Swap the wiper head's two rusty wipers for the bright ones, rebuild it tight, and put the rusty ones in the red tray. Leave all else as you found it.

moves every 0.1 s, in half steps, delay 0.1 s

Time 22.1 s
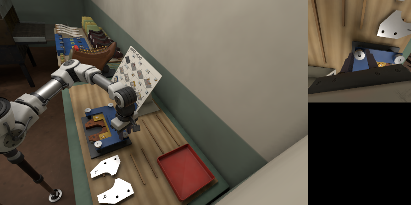C541 R483641348500600499428500430036e414597404

R500500500502622499500
R500500500502622499500e502500499
R500502500500622500500e499494498
R500500500500620500500
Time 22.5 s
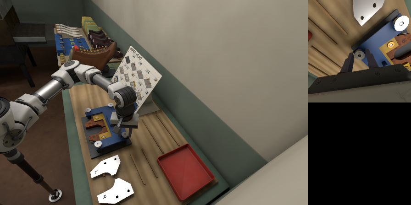C541 R483641348501600500400501509036e414598404

R500500500500620500500e500500500
R500500500500622500500e500498500
R500500500502614499464
R500500500500576500500
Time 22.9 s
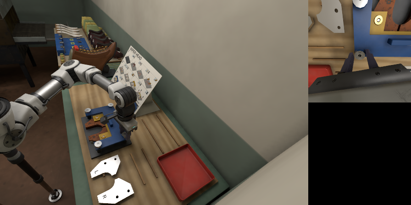C541 R484641348500600499441501581036e414597404

R500500500500534500500
hold
hold
hold
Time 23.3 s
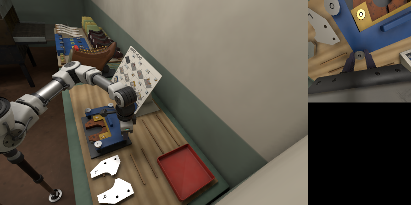C541 R483641348500600499473501596028e414599404

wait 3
R499498498
hold
hold
R499498498500450500500
R497498499500402500500
R497498499500376500500
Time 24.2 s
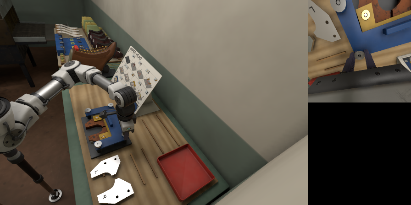C541 R483641348500600499452501588028e414598404

R497498499498372501500e487454493
R499498498498372501500
R499498498498372501500
R497498499498372501500
